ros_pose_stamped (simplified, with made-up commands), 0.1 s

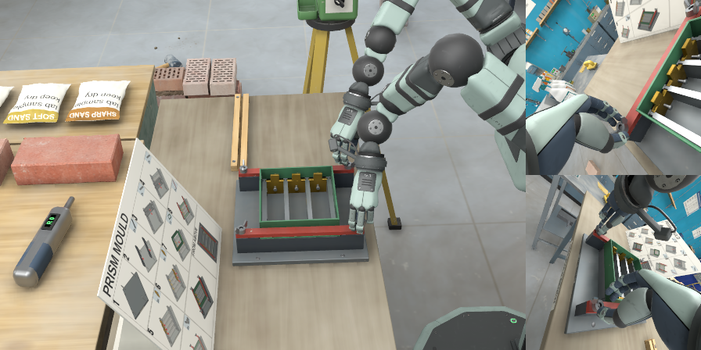R 449 -100 98, 0 0 -100, 59 81 0, 22, tips 13 22 105, 20 57 105, 5 56 105, -8 34 55. L 444 105 82, 1 -2 -100, -22 -98 1, 18, tips 13 -24 104, 20 -54 105, 5 -56 105, -8 -34 55. Base. Camera 582 1163 1065, 4 -78 -63, -100 -1 -5
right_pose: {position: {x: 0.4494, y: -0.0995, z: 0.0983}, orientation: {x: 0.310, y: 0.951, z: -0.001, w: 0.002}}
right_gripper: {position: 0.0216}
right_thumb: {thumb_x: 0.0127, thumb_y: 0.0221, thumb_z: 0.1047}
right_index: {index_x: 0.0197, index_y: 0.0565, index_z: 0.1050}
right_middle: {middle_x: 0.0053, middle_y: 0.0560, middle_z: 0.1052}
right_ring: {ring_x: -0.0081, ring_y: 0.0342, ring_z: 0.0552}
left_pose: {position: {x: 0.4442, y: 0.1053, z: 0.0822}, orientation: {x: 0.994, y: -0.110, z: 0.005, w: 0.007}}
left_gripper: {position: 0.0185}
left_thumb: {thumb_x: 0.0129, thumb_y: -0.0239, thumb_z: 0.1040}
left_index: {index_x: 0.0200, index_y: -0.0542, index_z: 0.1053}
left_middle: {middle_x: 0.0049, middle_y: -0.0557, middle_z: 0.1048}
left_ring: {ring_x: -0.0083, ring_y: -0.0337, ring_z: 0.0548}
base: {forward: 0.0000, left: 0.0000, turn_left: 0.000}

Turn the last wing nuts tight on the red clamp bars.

right_pose: {position: {x: 0.4504, y: -0.1014, z: 0.0805}, orientation: {x: 0.312, y: 0.950, z: 0.000, w: 0.002}}
right_gripper: {position: 0.0151}
right_thumb: {thumb_x: 0.0127, thumb_y: 0.0291, thumb_z: 0.1027}
right_index: {index_x: 0.0197, index_y: 0.0545, index_z: 0.1050}
right_middle: {middle_x: 0.0053, middle_y: 0.0530, middle_z: 0.1042}
right_ring: {ring_x: -0.0081, ring_y: 0.0342, ring_z: 0.0542}
left_pose: {position: {x: 0.4455, y: 0.1042, z: 0.0766}, orientation: {x: 0.985, y: -0.175, z: 0.003, w: 0.007}}
left_gripper: {position: 0.0134}
left_thumb: {thumb_x: 0.0129, thumb_y: -0.0269, thumb_z: 0.1040}
left_index: {index_x: 0.0200, index_y: -0.0492, index_z: 0.1053}
left_middle: {middle_x: 0.0049, middle_y: -0.0517, middle_z: 0.1048}
left_ring: {ring_x: -0.0083, ring_y: -0.0336, ring_z: 0.0560}
base: {forward: 0.0000, left: 0.0001, turn_left: 0.000}
